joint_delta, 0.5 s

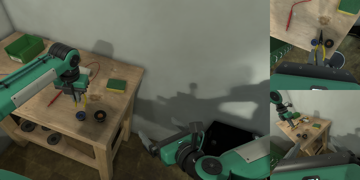R joints 94 -11 -94 119 -155 82 -87, 371 283 217, 63 65 -42, 72 -69 0, 110. L joints 47 99 -48 105 96 -87 23, 419 617 141, 1 -1 -100, 25 -97 1, 6. Torso joints 563. Camera 68 290 707, 64 18 -75, 34 -94 7

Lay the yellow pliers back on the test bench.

R500500500500501500500500 L453503415345514614148494
